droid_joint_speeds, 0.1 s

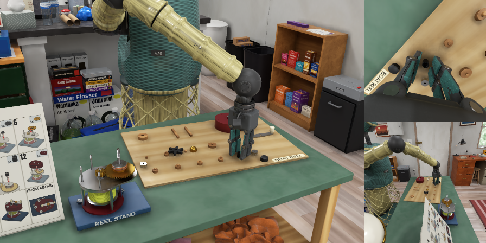R joints 112 -10 53 81 -56 -57 115, 699 279 36, -1 0 -100, -67 -74 0, 28. Torso joints 552. Camera 1755 49 631, -91 3 -42, 3 100 2

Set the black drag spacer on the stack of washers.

[-0.02, 0.00, -0.02, -0.01, 0.00, 0.02, -0.01, 0.75, 0.007]
